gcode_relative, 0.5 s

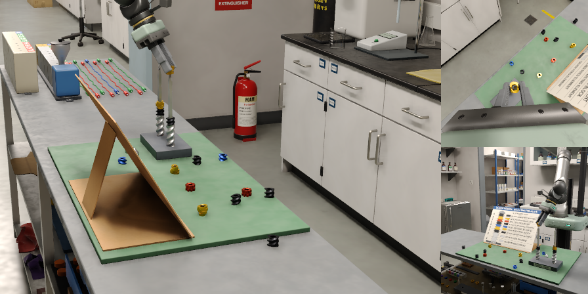R 649 94 257, 41 -34 -85, -65 -76 0, 22. Base. Camera 97 -1693 661, 35 88 -32, 93 -36 1

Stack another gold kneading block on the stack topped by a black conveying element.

G91 G1 X0.0 Y0.2 Z-47.3 A0.0 B0.0 C0.0 S0.4
